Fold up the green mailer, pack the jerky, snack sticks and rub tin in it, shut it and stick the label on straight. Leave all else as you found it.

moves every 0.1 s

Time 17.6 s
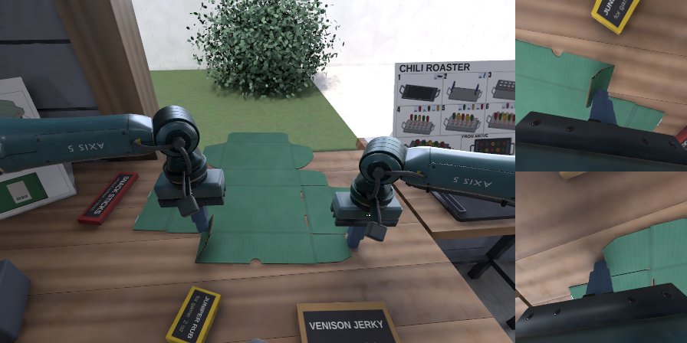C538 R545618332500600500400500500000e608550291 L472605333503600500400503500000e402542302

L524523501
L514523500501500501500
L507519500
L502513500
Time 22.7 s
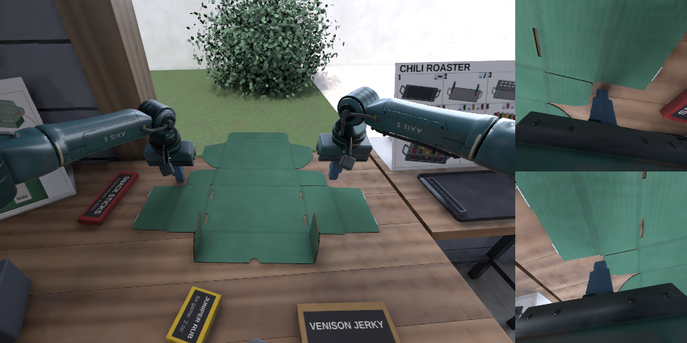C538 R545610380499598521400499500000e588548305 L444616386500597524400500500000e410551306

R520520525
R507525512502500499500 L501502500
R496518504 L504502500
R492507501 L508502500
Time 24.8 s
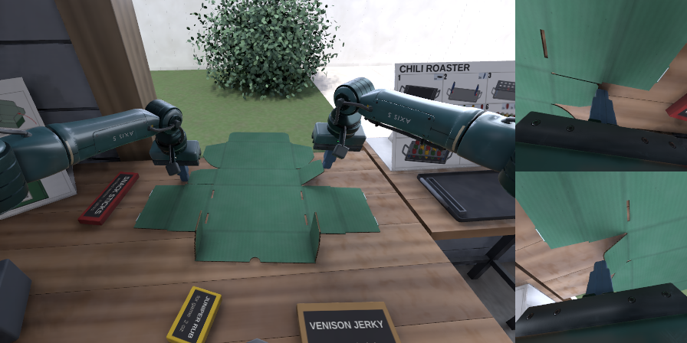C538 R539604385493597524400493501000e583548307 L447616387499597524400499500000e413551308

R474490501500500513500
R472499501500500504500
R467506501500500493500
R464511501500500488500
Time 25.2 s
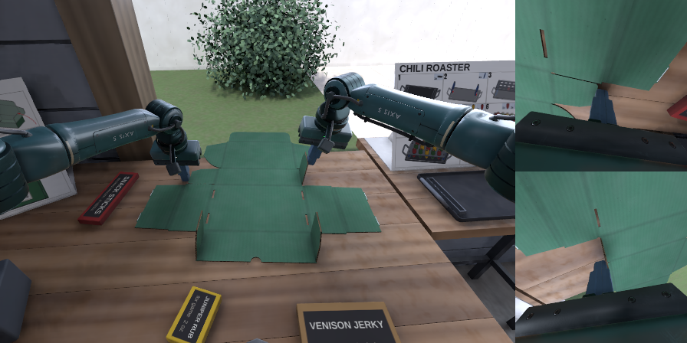C538 R527603385488596524401487501000e577548309 L447616387499597524400499501000e413551308

R465512502500500488500
R471519501500500492500
R476524501500500496500
R486524501
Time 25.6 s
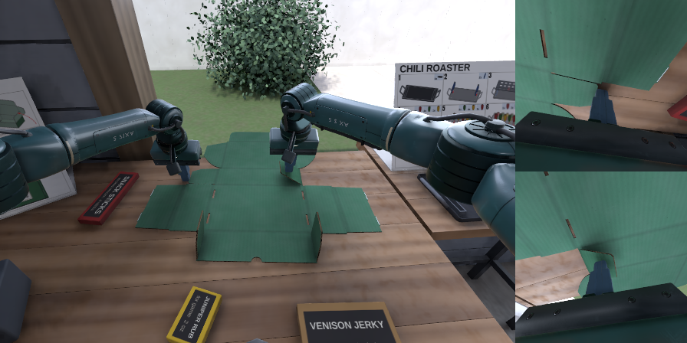C538 R515610385500597524400500501000e562550312 L448616387499597524400499501000e413551308

R493519501
R499513500500500500500
R500509500
hold
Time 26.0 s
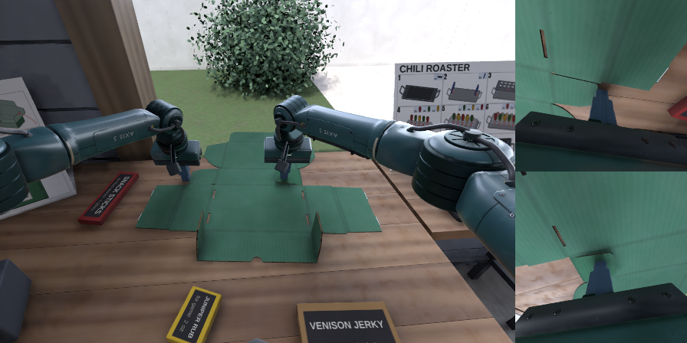C538 R513615385500597525400500501000e559552313 L448616387500597524400499501000e413552308

hold
L504502500
hold
L505502500
L506501500
L506495500
L507488500
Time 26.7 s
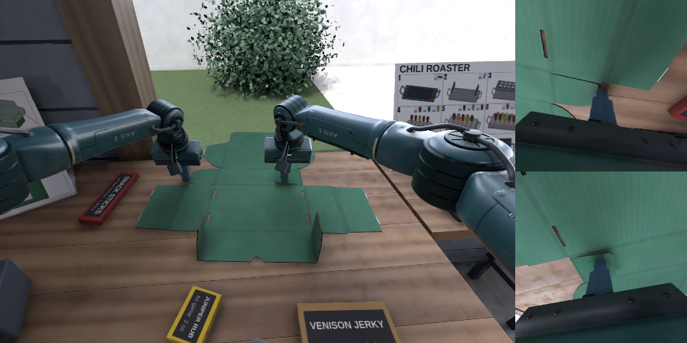C538 R513615385500597525400500501000e559552313 L448616387499597524400499500000e414551308

L510479500
L515475500500500498500
L520474501500500493500
R500507500 L523477500500501488500
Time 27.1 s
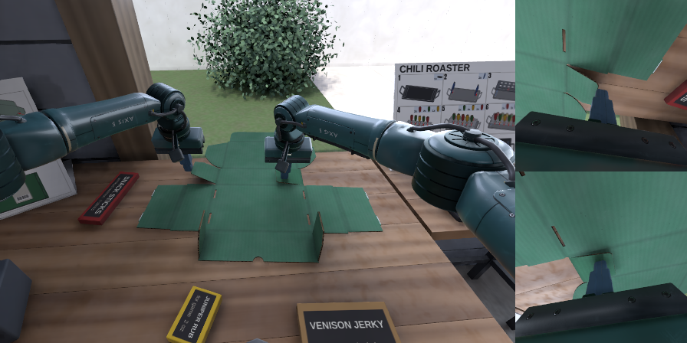C538 R513615385500597525400500501000e559552313 L452606387502597525400502500000e414547308

L525482500500501485500
L526489500499500486500
L529500500499500496500
L532510501500500508500
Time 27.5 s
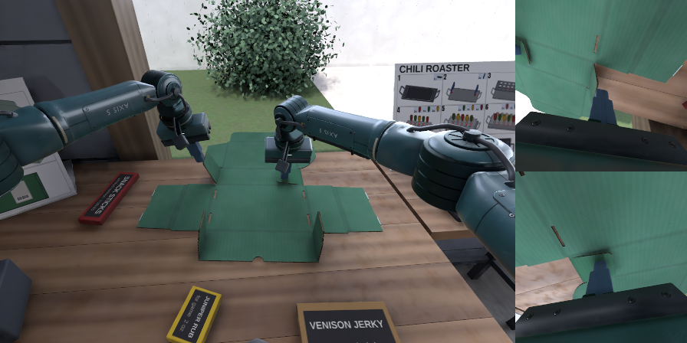C538 R513615386500597525400500501000e559552313 L462600387517596524401517501000e415547309

L535513501500500513500
L532512501500500512500
L527518500500500507500
L521525500500500504500
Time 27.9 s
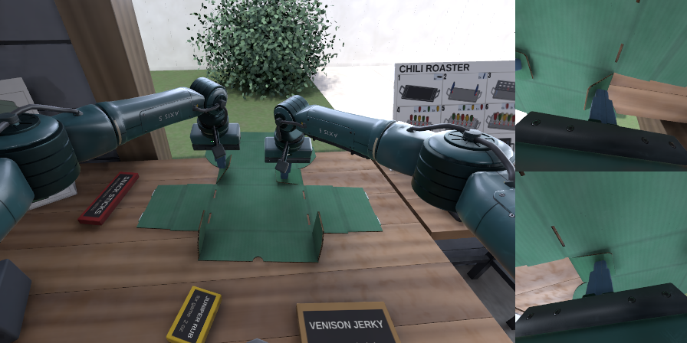C538 R513615385500597525400500501000e559552313 L475606387501597524400501501000e431547312

L511525501
L504520501
L499514501
L499509500
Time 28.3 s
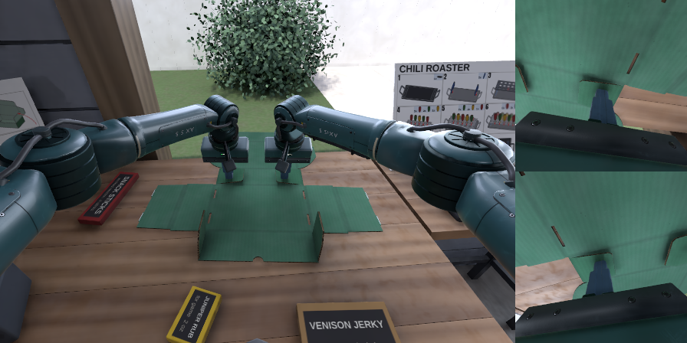C538 R513615385500597525400500501000e559552313 L478614387500597524400500501000e435551312

L499505501
hold
hold
R501484500 L503504502
R503461500499500500510 L505504503
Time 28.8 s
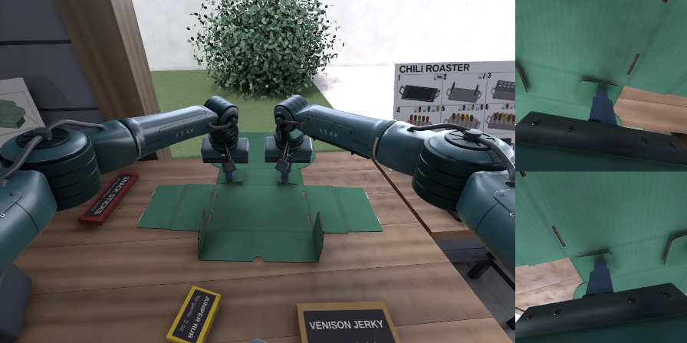C538 R513613385500597524400500501000e560551313 L478614387500597524400500501000e436551312

R506448498499503501507 L505503502
R508453492497507501517 L503498501
R512470484494514502500 L502480501
R515486476492521503528 L501460500500500499510
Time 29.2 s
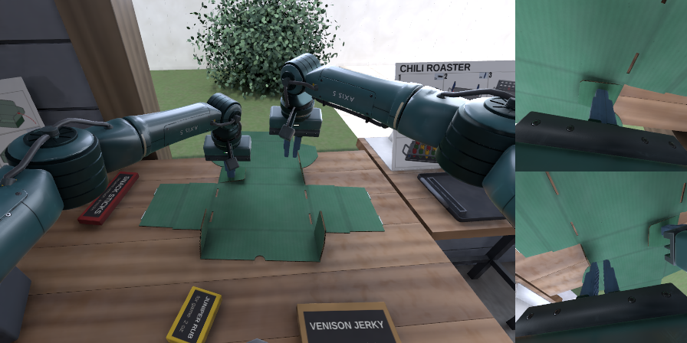C538 R517594382501598520401499512015e564541312 L480611387500597524400500501000e437550312

R517494471491524503500e522491496 L500452496499495499508
R515495470490524503524e521492495 L499460492497490499520
R514496470491524503500e523496494 L498477486495482498500
R513497470492525503521 L496493481494476497526e493489500
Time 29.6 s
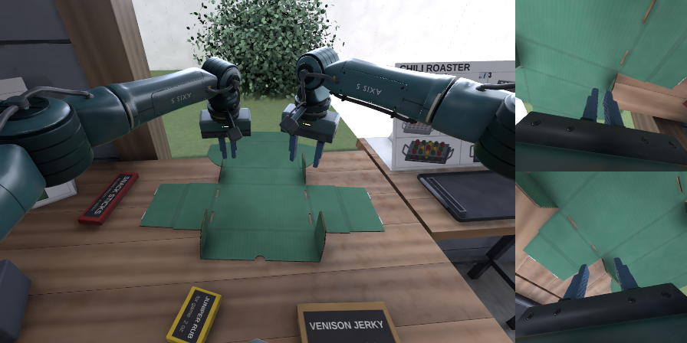C538 R523592371502600508409498542046e574539310 L479596385499598522400501491012e435541312

R510498469494527503500 L496501479493474497500e492493499
R506499467496528502520 L497501479493474497521e492497499
R502501464498529501500 L497503478493473497500e491502500
R499501463499530501520 L497503479493473496518
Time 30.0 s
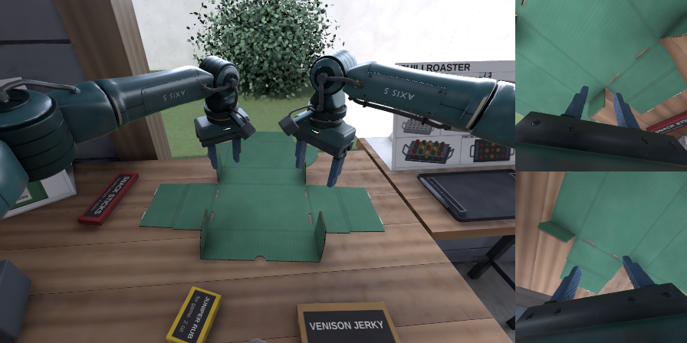C538 R526591355500600501437499577077e585538306 L478596375497599510414502450047e431540312

R498502463499531500500 L498505480493472496500
R498502463499532500520 L502507481494472497518
R499502463499532500500 L507511484496471498500
R499505465499530501510 L511515487498471499517
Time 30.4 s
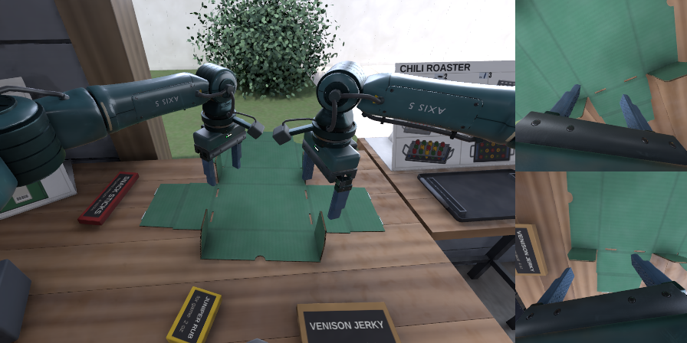C538 R526592339500600500477500597105e593538302 L478599367500600501441501419073e428541311

R499520475500523500500 L515518489499471500500
R498536485500514500500 L517520490500470500518
R498546494499507500500 L517522491500470500500
R499545499 L516523491500472500500
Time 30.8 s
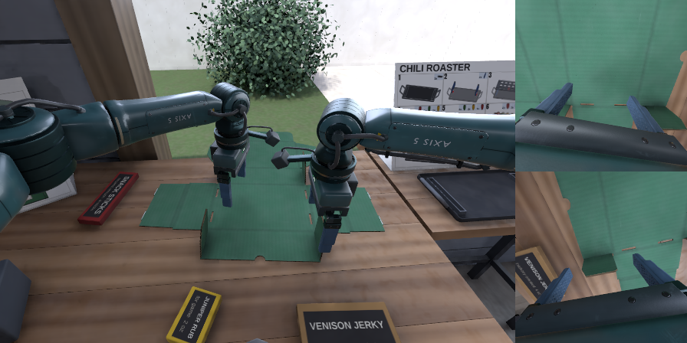C538 R526605332500600500501500600110e595543301 L485607363500600500481500402100e430545312

R500529501 L512523494500482500500
R500511501 L508522497500491499500
L504522499
L503520500
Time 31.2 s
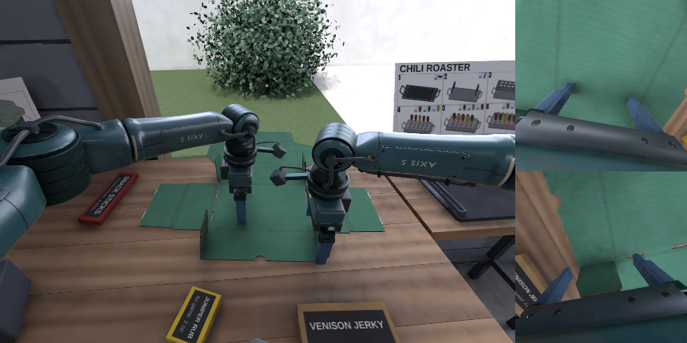C538 R525612332500600500502500600110e595547301 L489616361500600500499500400099e433550312

L502514500
hold
hold
hold
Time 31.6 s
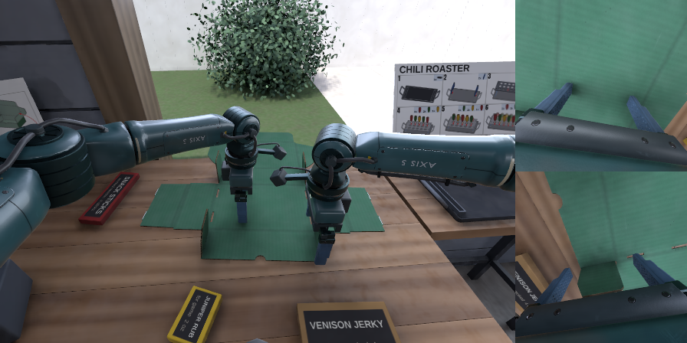C538 R525612332500600500501500600110e595547302 L489616362500600500499500400100e434550313

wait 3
R501501503
L502514499
hold
hold
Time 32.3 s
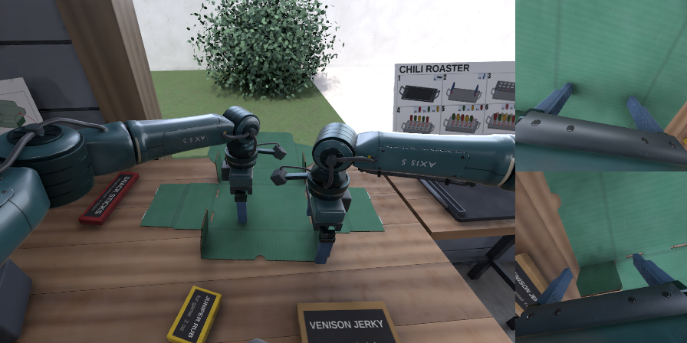C538 R526612333500600500501500600110e595547302 L489616362500600500499500400100e434550313

R503501508
R506500514
R505491515
R502481514
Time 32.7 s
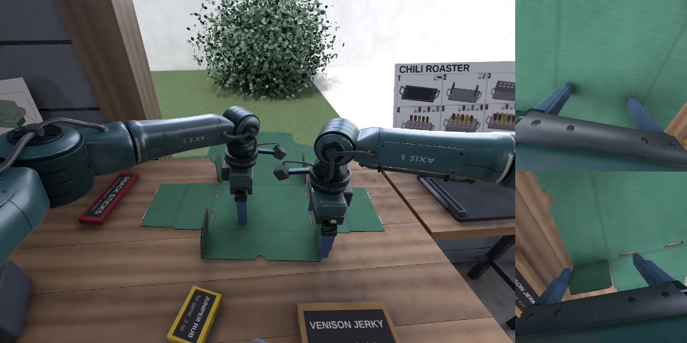C538 R527611336500600499501501600110e595547302 L489616362500600500499500400100e434550313

R501476517 L502514499500501500500
R501477520501501500500
R501481524
R501484528501500500495
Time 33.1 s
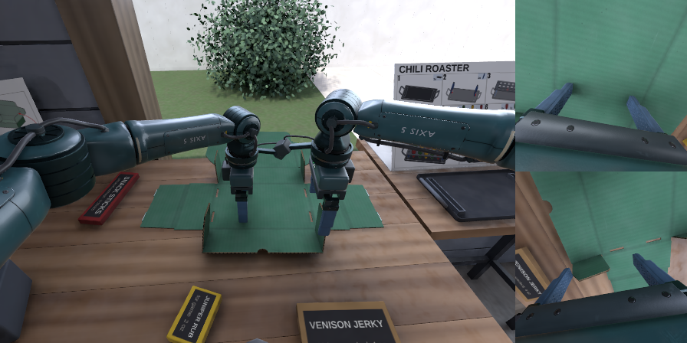C538 R527601343500600499502501600110e592543303 L489616362500600500500500400099e434550313

R501490529
R501496528502500500490e488495506
R502502528e489496505
R502507529e487500506
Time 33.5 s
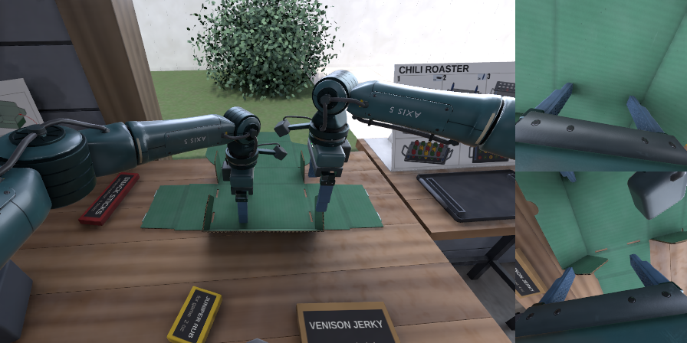C538 R527598353500600499502501600101e587541306 L490617362500600500500500400099e434551313

R501512529e485506507
R501512528
R502496524503500500500
R502478523506500500500
